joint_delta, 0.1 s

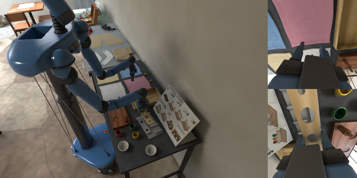R joints -14 19 89 0 -107 79, 532 -100 948, 1 0 -100, -90 -43 0, 55. L joints 20 7 106 0 -113 -20, 446 346 954, 0 0 -100, 0 -100 0, 56. Torso joints 781. Base. Camera 481 -965 2015, -1 73 -68, 100 -1 -3

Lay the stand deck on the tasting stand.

R474462556500482541490 L500500501500500500500 B500500500
